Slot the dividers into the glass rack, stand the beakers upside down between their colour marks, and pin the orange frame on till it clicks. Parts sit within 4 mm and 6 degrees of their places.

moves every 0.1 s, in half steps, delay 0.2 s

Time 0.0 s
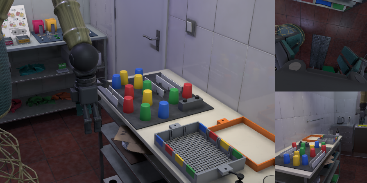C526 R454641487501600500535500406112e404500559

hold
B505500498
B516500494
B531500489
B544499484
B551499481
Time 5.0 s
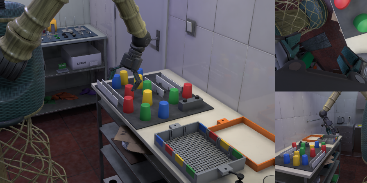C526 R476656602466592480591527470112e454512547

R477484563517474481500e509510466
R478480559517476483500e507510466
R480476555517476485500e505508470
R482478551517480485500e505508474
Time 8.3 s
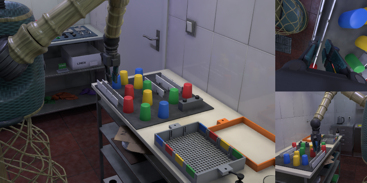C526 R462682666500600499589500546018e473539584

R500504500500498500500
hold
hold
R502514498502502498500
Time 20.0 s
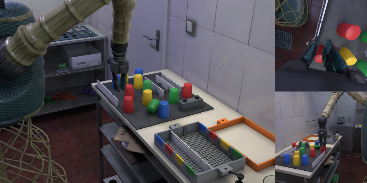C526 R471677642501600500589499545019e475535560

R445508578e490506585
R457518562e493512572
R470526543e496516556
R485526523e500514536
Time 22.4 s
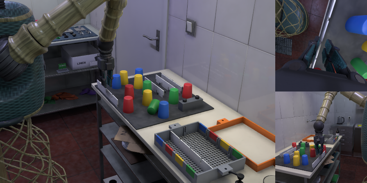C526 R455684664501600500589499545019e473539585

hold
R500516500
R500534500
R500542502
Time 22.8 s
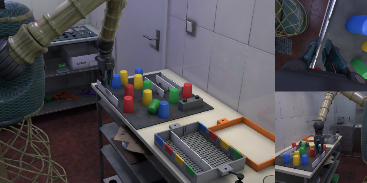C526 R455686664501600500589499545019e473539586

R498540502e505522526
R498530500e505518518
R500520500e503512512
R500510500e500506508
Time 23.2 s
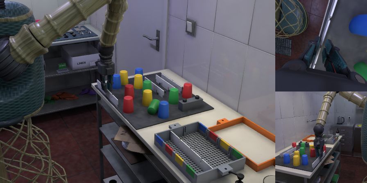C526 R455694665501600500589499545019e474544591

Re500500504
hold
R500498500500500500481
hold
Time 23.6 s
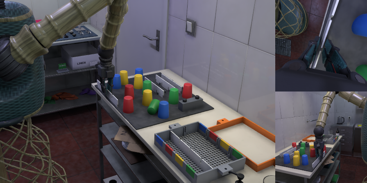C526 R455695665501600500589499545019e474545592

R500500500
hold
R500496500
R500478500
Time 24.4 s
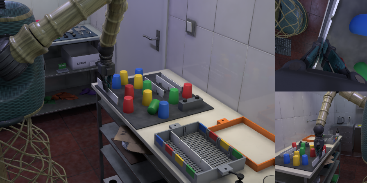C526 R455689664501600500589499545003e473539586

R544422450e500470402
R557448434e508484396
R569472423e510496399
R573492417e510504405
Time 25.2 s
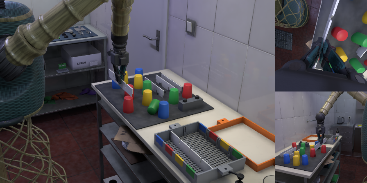C526 R478669638501600500589499545003e475535544

R573500417e497516418
R573500417498500498500e495518420
R573500417e493520424
R575498417e491520428
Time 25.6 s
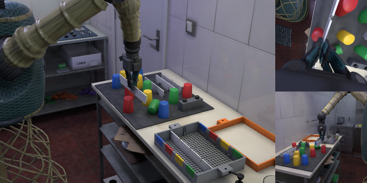C526 R496669617501600499589499545003e474539524

R573498417e489520430
R573500417498500498500e489522436
R573500417e489524440
R573500419e490524444
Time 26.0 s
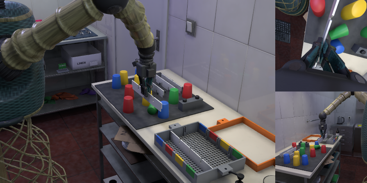C526 R510669600501600499589499545003e472544508

R573500419e490524448
R573500417498500498500e490524452
R573498417e490526456
R573498417498500498500e492526462
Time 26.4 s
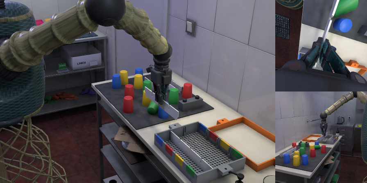C526 R528669579501600498589499545003e470550495

R573498417e495526466
R573498419498500498500e495524470
R571500419e499526476
R571500419e501526480
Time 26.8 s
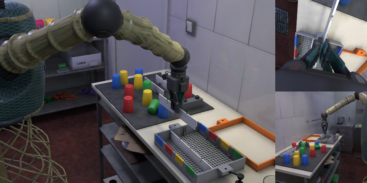C526 R543669562502600498589500545003e468556487

R571502421498500498500e503526484
R563510429e508528492
R554522442e512528497
R538534458e514528501
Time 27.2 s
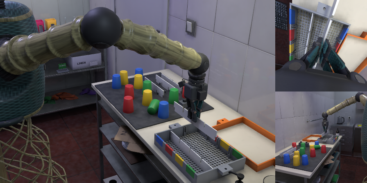C526 R558670544502600497589500545003e469562483

R525540475e514526503
R511534488
R502524498
R498510502
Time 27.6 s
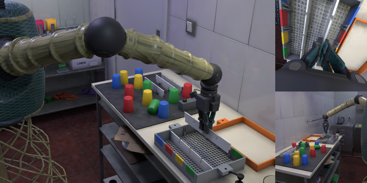C526 R566678535502600497589500545003e472568483

hold
hold
hold
hold
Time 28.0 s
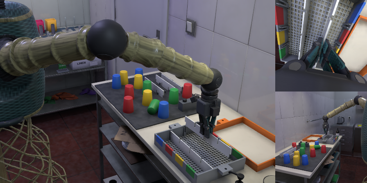C526 R566680535502600496589499545003e472568483

hold
hold
R498498504
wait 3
R500506498
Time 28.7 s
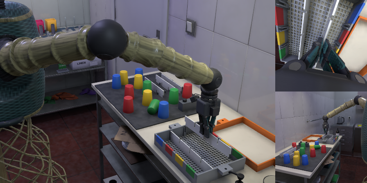C526 R566680536502600496589499545003e472568484

R502514498
R502520498
R500522500
R498518502
R498514502
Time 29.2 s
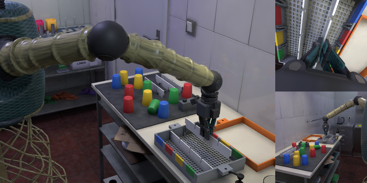C526 R566684535502600496589500545003e473570484

R498512504
R496512504
R498514502
R498516500502500502500
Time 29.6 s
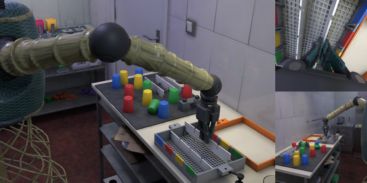C526 R566687535503600496589499545003e474571485

R500518500504500502500
R500520500506500502500e502522490
R500520500e504522492
R498520500502500502500
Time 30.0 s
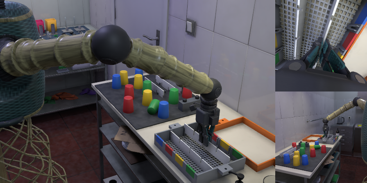C526 R566691535501600498589500545003e475574484

R498514502
R500508502
R500502500
hold
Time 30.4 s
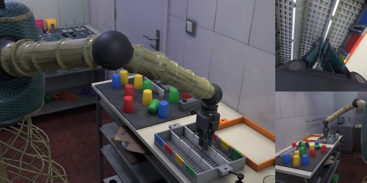C526 R566695535500600500589500545003e476577485

hold
hold
R498498502500500500510
hold
hold
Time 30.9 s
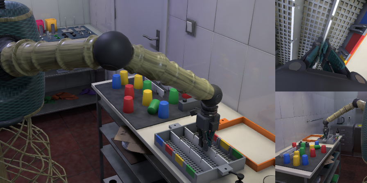C526 R566696535500600500589500545004e476577485

R500500500
R500488500
R500466500
R498446508
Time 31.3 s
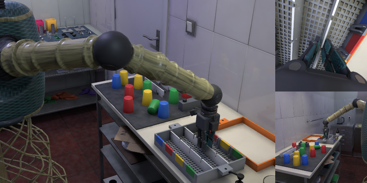C526 R566695535500600500589500545016e476577484

R495432520
R492434542e492468508
R487450569e503474522
R484470589e514474539
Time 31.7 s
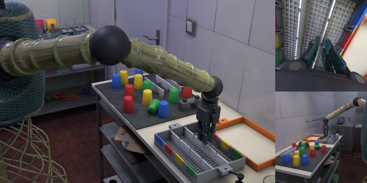C526 R566683538501600500589499545016e473570485

R482484603e522476553
R480494607500500500503e524482559
R480498607500500500503e525486561
R481498607e525488563
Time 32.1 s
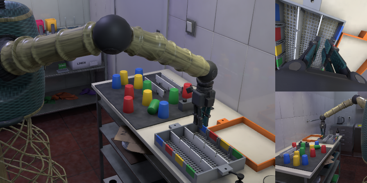C526 R562678561500600500589500545017e477565495

R481498609e525490565
R481500609e523490569
R481500607e523492571
R481500607e521496571
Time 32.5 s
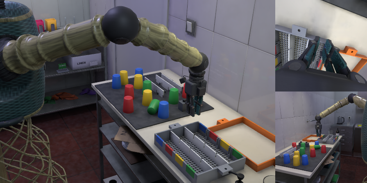C526 R557677585500600500589500545019e483562511

R481500607e519496573
R481500607e517498575
R479498607e515500577
R479500607e513502578
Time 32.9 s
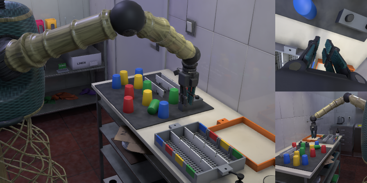C526 R554677605500600500589500545019e487561527

R481498607e511504580
R480500605e509506582
R481500607e507508582
R483498607e505510582
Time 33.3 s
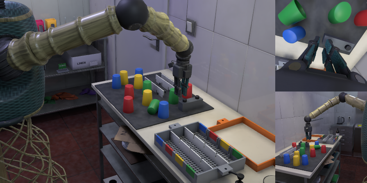C526 R549678632500600500589500545019e490562546

R480500605e502510584
R479502607e500514584
R481500607e498518584
R481500607e496522584
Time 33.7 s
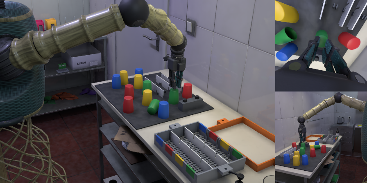C526 R545677656500600500589500545019e491565565

R481500607e492522586
R482502601e489524583
R482506593e489526577
R485514577e491530564
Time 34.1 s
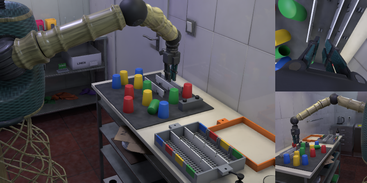C526 R542677676500600500589500545019e489570584

R490522558
R494528536
R497522516
R498516504
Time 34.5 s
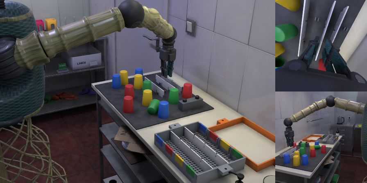C526 R539681692500600500589500545019e487576596

hold
hold
hold
hold
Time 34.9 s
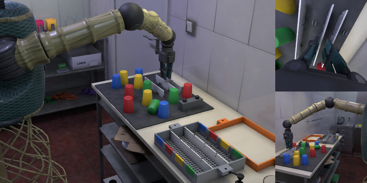C526 R539684693501600500589499545019e487578597

hold
R500500498
hold
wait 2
R500516498
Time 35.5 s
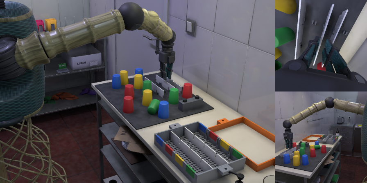C526 R539684693501600500589499545019e487578596

R498532496
R498540498
R500538500
R500530500
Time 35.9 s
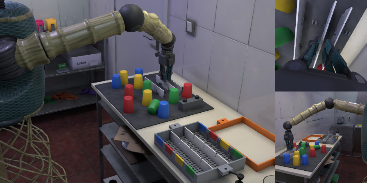C526 R539690692501600500589500545019e488580597

R500520500
R500508500
hold
R500500500500500498481
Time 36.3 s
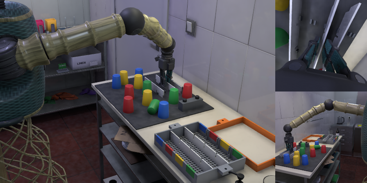C526 R539695692501600500589500545019e488583598

R500500500
hold
hold
R498496500
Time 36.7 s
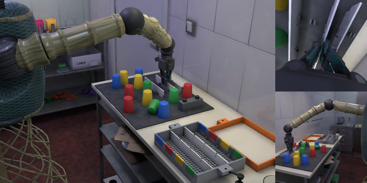C526 R539695692501600500589499545003e488583598

R498478500e502492494
R500454500e499478488
R502430492500502500500e497460482
R501416482500506502500
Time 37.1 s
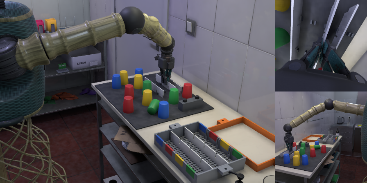C526 R539688692502600500589499545003e488580597

R506414460500510502500
R511426435498516502500
R516448413498522502500e501448426
R516472397498526502500e505458418
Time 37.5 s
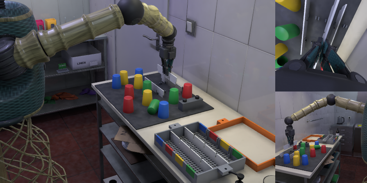C526 R541671681501600500593499536003e487567587

R517488391500528502500e502462416
R517496391498528500500e501468420
R515500393498528500500
R518500393498528502500
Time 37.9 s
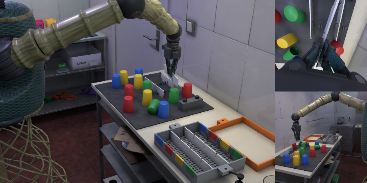C526 R544669658501600499599499516003e487558569

R517500391498526502500
R517498391498526500500e493482424
R517498391498528500500e493486424
R518498393498528502500e491486428
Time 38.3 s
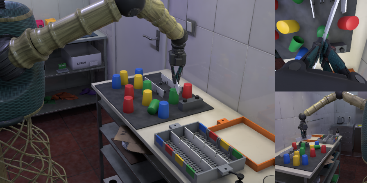C526 R547669637500600499600500498003e486553552

R518500393498528502500e489486430
R517500393498528500500e485486433
R517498393498526500500e483488435
R516498393498526500500e483490435
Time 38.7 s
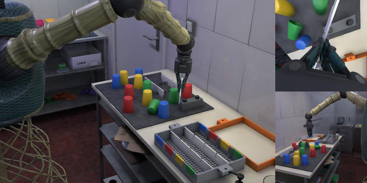C526 R551669612499600499597501476003e484550536

R516498393498528500500e483492437
R517500391498528500500e481494439
R517498393498528500500e481498441
R515498393498528502500
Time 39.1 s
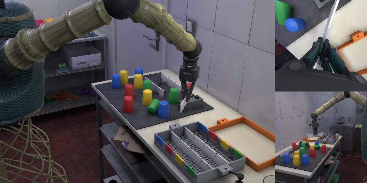C526 R555669585499600499589501454003e480548521

R515498393498526500500
R518500393498526500500
R518498393498528500500e482506447
R518498393498528500500e482508447
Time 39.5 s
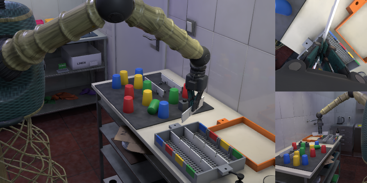C526 R558669564498600499579501439003e475548509

R517500393498526500500e482508451
R516500393496526500500e482508455
R517498393496528500500e482510459
R516502397498528500500e484512461
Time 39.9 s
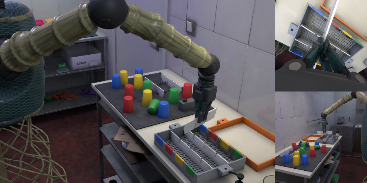C526 R562669540497600498564501423003e471550497

R514512407498524500500e491516468
R511524423498518500500e497520476
R508536446498514500500e505524486
R507542468498510498500e510524494
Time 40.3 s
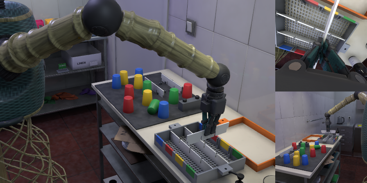C526 R566673518496600498548500412003e469554489

R503534484
R498524496
R498508502500500500500
R498502502
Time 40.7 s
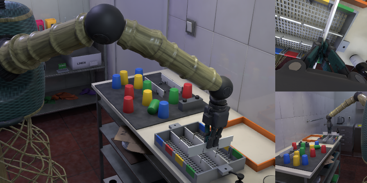C526 R566680514497600497545499411003e470558488

hold
hold
hold
hold
R498496502
